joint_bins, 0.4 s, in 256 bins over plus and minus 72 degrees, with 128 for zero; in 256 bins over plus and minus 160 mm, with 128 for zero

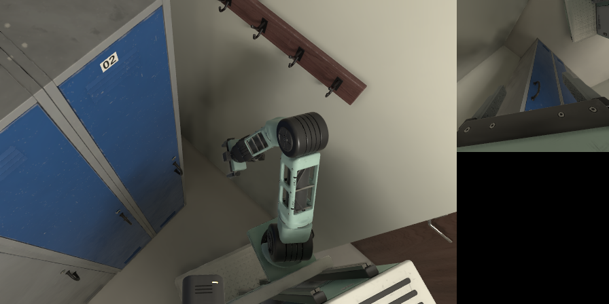R joints 20 31 19 138 78 2 20, 596 -102 1184, 21 18 -96, -96 24 -16, 110. Torso joints 992. Camera 217 197 2594, 27 -21 -94, -41 -91 8

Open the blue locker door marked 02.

119 153 133 128 76 84 98 255 128
